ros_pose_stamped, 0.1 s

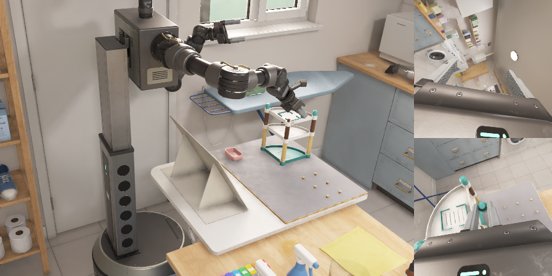R 551 -538 1177, 70 -2 -71, -3 -100 0, 20. L 521 -29 1398, 76 -62 20, -46 -29 84, 110. Base. Camera -622 -1908 2010, 41 77 -48, 89 -44 4
right_pose: {position: {x: 0.5509, y: -0.5379, z: 1.1767}, orientation: {x: 0.926, y: -0.013, z: 0.378, w: 0.006}}
right_gripper: {position: 0.0196}
left_pose: {position: {x: 0.5208, y: -0.0289, z: 1.3980}, orientation: {x: 0.622, y: 0.107, z: 0.508, w: 0.586}}
left_gripper: {position: 0.1100}
base: {forward: 0.0000, left: 0.0000, turn_left: 0.000}

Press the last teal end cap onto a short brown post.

right_pose: {position: {x: 0.5360, y: -0.5151, z: 1.1825}, orientation: {x: 0.927, y: 0.006, z: 0.375, w: -0.005}}
right_gripper: {position: 0.0000}
left_pose: {position: {x: 0.5213, y: -0.0289, z: 1.3978}, orientation: {x: 0.623, y: 0.107, z: 0.507, w: 0.586}}
